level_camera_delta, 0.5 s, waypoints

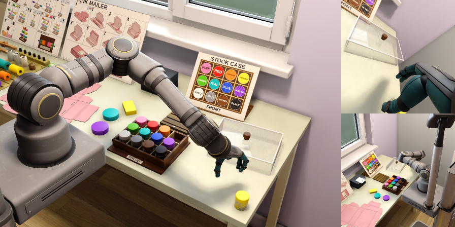R 186 802 838, -1 100 0, 91 0 42, 60, tips 13 3 104, 18 75 105, 4 76 105. Base. Camera 894, 1 58 81, 100 -2 0

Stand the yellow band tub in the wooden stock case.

R539529448500497499501t500500500i500500500m500500500 B500500500
